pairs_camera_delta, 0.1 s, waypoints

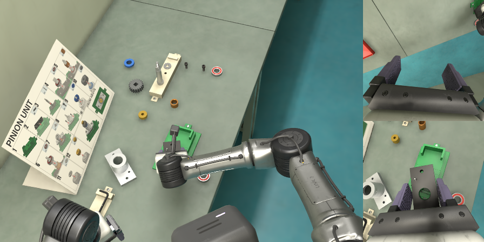R -28 107 1366, -1 -18 98, 99 -11 -1, 56. L -177 263 907, 8 48 87, 79 -56 24, 94. Base. Camera 1285, -6 -56 -83

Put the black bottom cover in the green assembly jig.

R: position x=+4 y=-40 z=+18 rotation rx=+0.9 ry=+7.5 rz=+11.2 grip=-10 | L: position x=+0 y=-1 z=+1 | base forward=+0 left=+1 turn_left=+0.0
